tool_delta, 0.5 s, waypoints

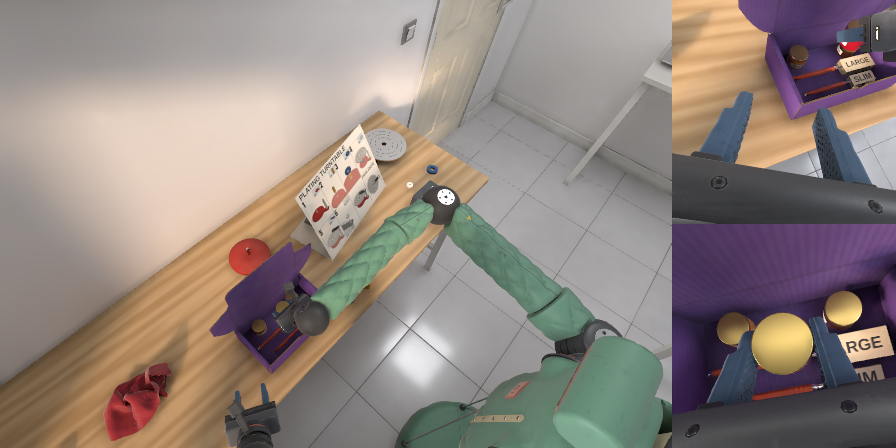R -119 1126 455, -46 78 43, 69 0 73, 42. L -167 1012 193, -23 62 75, 96 0 29, 51. Base. Camera 1249, 3 82 56, 100 -4 0

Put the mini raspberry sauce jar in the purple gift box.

R492500546500500500490 B499500500
